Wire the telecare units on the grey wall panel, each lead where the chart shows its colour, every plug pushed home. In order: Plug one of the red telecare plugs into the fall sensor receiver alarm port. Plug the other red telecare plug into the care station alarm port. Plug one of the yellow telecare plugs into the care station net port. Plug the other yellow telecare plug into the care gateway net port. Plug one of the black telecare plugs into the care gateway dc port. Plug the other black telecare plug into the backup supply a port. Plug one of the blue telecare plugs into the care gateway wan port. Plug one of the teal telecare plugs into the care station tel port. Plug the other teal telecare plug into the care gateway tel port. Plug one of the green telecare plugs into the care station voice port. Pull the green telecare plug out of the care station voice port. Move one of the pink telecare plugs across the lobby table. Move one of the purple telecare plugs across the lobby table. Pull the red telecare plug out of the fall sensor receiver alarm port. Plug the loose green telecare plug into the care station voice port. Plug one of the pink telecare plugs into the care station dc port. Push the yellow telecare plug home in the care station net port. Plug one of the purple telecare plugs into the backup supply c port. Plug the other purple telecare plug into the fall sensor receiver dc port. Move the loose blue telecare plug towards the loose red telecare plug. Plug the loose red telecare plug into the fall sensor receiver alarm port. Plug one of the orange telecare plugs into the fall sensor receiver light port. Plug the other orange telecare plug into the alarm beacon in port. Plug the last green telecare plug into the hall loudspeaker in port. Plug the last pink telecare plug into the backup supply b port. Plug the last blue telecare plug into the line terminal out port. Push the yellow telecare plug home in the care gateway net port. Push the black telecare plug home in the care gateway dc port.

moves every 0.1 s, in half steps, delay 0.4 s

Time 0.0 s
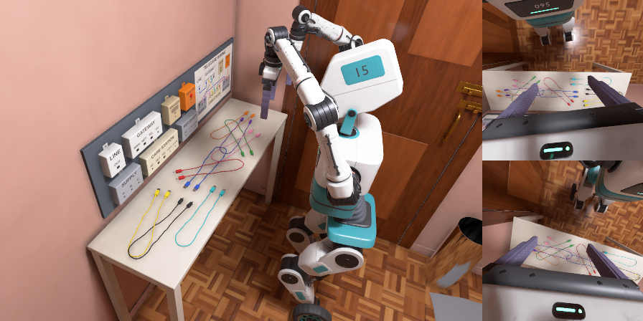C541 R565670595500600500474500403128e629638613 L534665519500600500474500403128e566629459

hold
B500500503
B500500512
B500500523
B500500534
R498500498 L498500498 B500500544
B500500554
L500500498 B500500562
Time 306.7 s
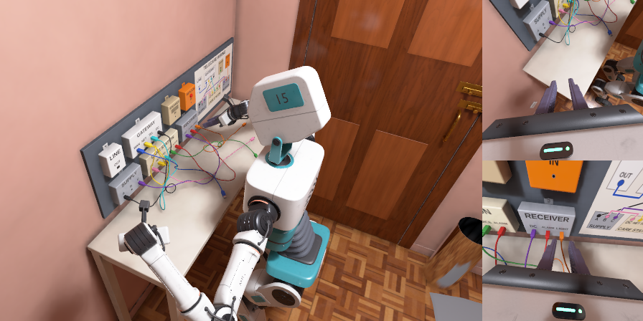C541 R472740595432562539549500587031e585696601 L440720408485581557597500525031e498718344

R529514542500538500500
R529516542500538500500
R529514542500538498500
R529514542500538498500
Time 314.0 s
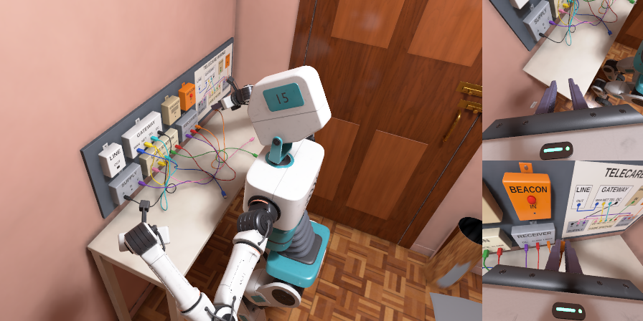C541 R478716598441562551566500575012e583687600 L440720408485581557597500525031e498718344

R454488497500486500500
R460498507
R474502509
R487502506
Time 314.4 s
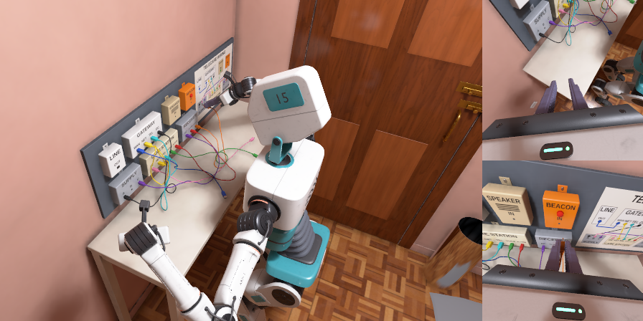C541 R469708589430562535545500589012e583684599 L440720408485581557597500525031e498718344

hold
hold
hold
hold
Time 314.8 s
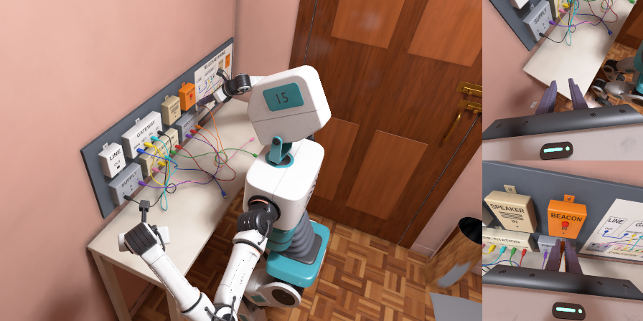C541 R462708591428562532541500591012e577682599 L440720408485581557597500525031e498718344

R493500505500498500500
R484500507
R484500507
R487500504
R489500504
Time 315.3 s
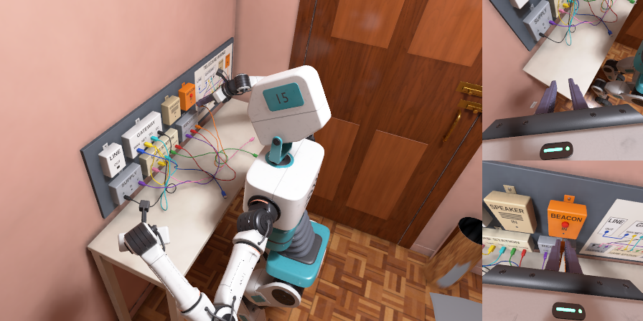C541 R461708591428562532541500591012e577682599 L440720408485581557597500525031e498718344

R491500504
R491500504
R491498504
hold
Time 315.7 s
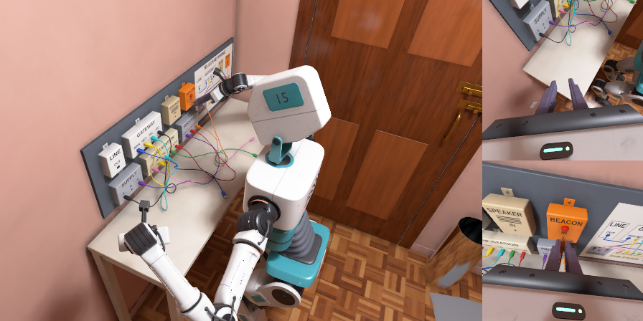C541 R458708592428562532541500591012e575682599 L440720408485581557597500525031e498718344

hold
hold
hold
R489500506
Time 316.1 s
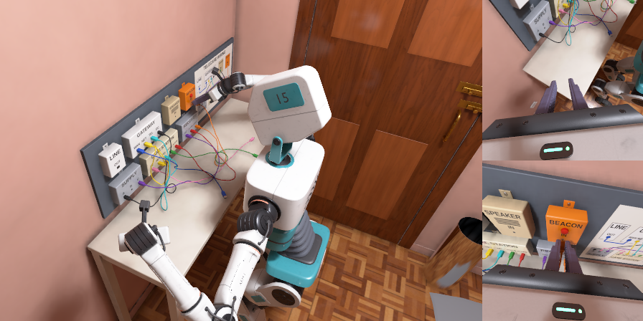C541 R457708593428562532540500591012e574681598 L440720408485581557597500525031e498718344

R482500509
R478500510
R475500512
R475500512
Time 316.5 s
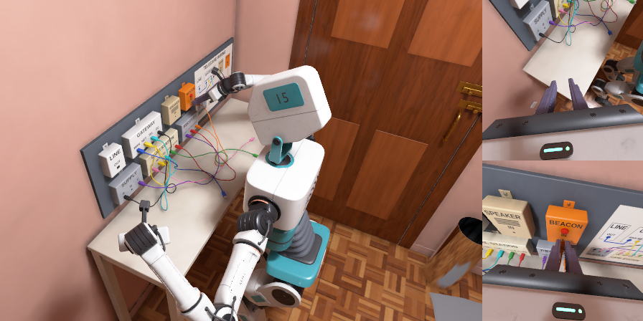C541 R456708593428562532540500591012e573681598 L440720408485581557597500525031e498718344

hold
hold
hold
hold
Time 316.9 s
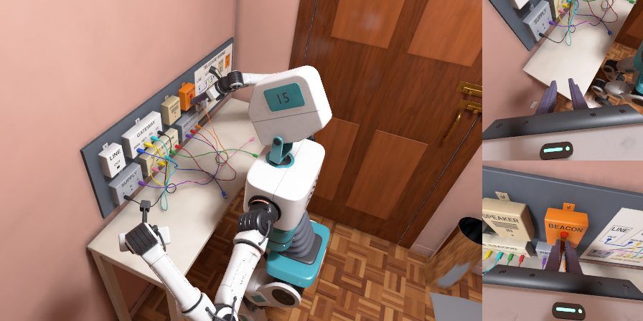C541 R455708594429563531541500591012e571681598 L441720408485581557597500525031e498718344

hold
R491500504501500504519
R500498502
R500498500
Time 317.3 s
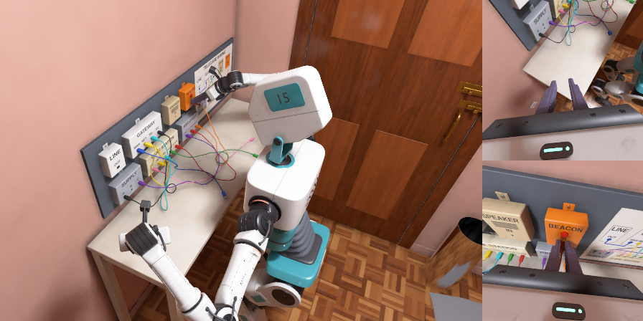C541 R455708594429563531541500591012e571681598 L441720408485581557597500525031e498718344

hold
hold
hold
hold
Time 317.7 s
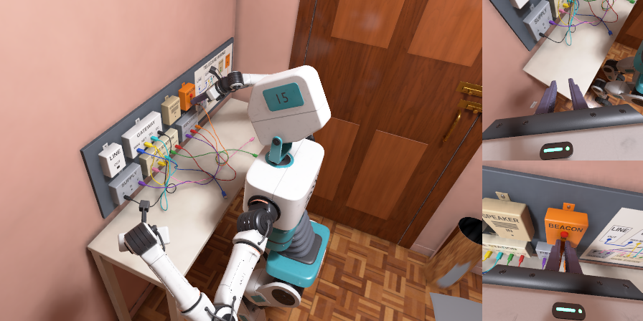C541 R455708594429562532541500591018e572681598 L440720408485581557597500525031e498718344

hold
R511492496e509490496
R522484492e517492497
R535472486502496500500
R544470484500488498500
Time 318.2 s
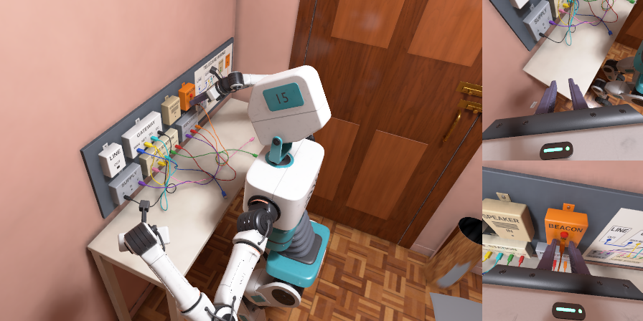C541 R455708594428562532541500591031e572681598 L440720408485581557597500525031e498718344

R544474482500480498500
R541482485500472498500
R539492489498466498500
R539498489498462500500
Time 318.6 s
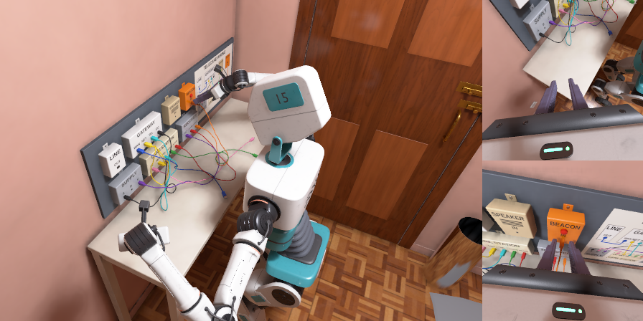C541 R460703591427561530538500592031e576681598 L440720408485581557597500525031e498718344

R539506489500462500500
R538510491500462498500
R536514491500462498500
R537518489500462498500
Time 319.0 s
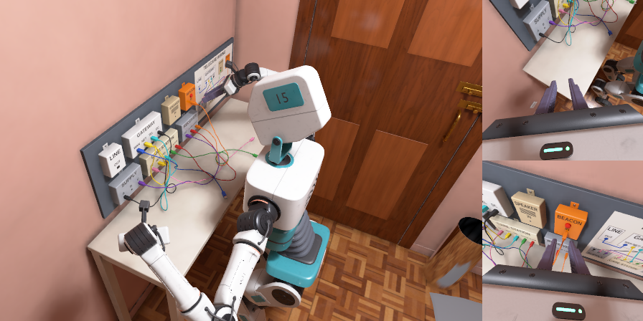C541 R470700588423562513517500599031e586687599 L440720408485581557597500525031e498718344

R539522489500464498500
R539524489500462498500
R539526489500462498500
R539528489500462498500
